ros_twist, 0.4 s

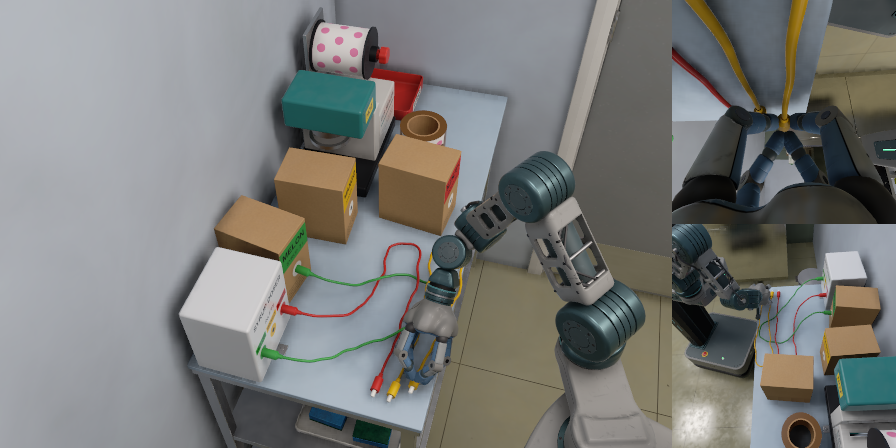R 424 27 826, -13 72 -68, -79 34 52, 9, tips 0 -20 156, 21 0 156, 0 9 151, -8 0 151. Camera 108 650 2089, 41 -52 -75, -82 -57 -5

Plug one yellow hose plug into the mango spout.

twist: {linear: {x: 0.090, y: -0.120, z: 0.127}, angular: {x: -0.14, y: -0.03, z: 0.19}}
gripper: {position: 0.000}
thumb: {thumb_x: 0.000, thumb_y: -0.013, thumb_z: 0.010}
index: {index_x: 0.013, index_y: 0.000, index_z: 0.020}
middle: {middle_x: 0.000, middle_y: 0.014, middle_z: 0.016}
ring: {ring_x: -0.013, ring_y: 0.000, ring_z: 0.016}
